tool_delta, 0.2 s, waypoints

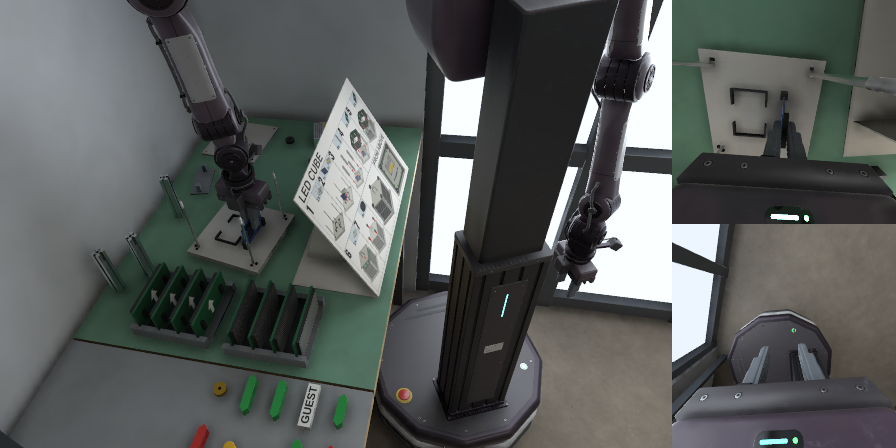R 510 1132 823, 0 100 0, 21 0 -98, 40. L -261 837 828, 0 100 0, 92 0 -39, 8. Base. Camera 1724, -6 72 69, 100 8 0

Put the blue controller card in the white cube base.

R500500500 L500500500500500500514 B500500500
